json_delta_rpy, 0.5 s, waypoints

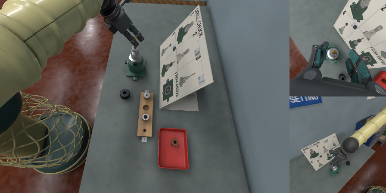R 759 146 238, 43 22 -87, 46 -89 0, 62. Camera 729 -357 668, 8 44 -89, 99 -15 1

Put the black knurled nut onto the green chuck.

{"arm": {"position": {"x": -45.5, "y": -95.6, "z": -25.4}, "rotation": {"roll": -6.2, "pitch": 11.6, "yaw": -6.3}, "grip": 0.70}}
